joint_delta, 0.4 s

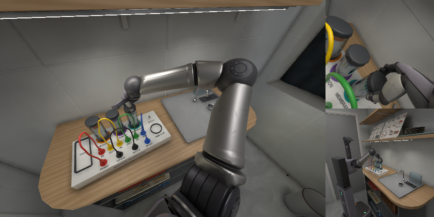R joints 155 50 29 116 -90 -51 61, 506 -194 1028, 0 1 -100, 100 -9 0, 49, tips 12 9 105, 21 70 105, 5 72 105, -8 36 47. Torso joints 736. Base. Head -43 45. Camera 111 -56 1412, 52 -48 -70, -68 -74 0

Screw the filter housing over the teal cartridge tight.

R494398493491500415760485t504541486i497477495m500479495r500500501 B500500500
